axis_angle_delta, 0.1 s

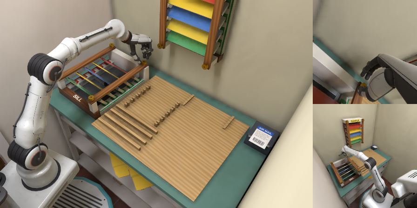R 818 -137 154, 5 -23 -97, 97 -24 11, 34, tips 21 37 177, 34 92 178, 9 92 178, -14 57 92, -30 56 83. Base. Camera -260 -710 1034, 64 28 -72, 42 -91 2

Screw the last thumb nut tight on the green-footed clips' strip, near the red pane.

position: 1.6 0.0 0.0; rotation: 0.64 0.77 0.00 0.1; gripper: 2.9; thumb: 0.1 0.4 0.0; index: -0.1 0.0 0.0; middle: 0.0 -0.1 0.0; ring: 0.0 0.0 0.0; little: 0.0 0.0 0.0
